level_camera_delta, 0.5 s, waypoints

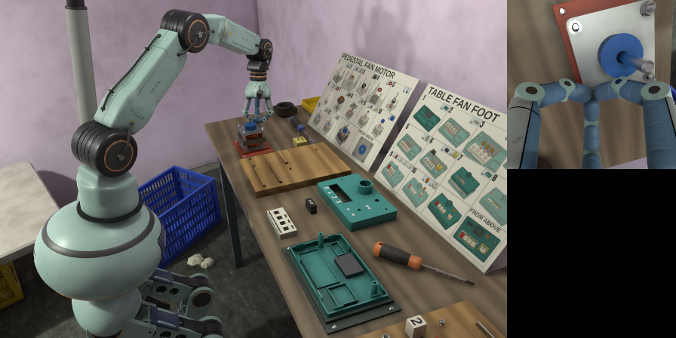R -37 552 1291, -11 98 -19, -89 -1 45, 5, tips 0 -9 133, 11 6 133, -9 5 133. Base. Camera 633, -5 50 87, 100 9 0

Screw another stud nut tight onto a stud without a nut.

R500501500500500500495t500507495i489493492m510495492
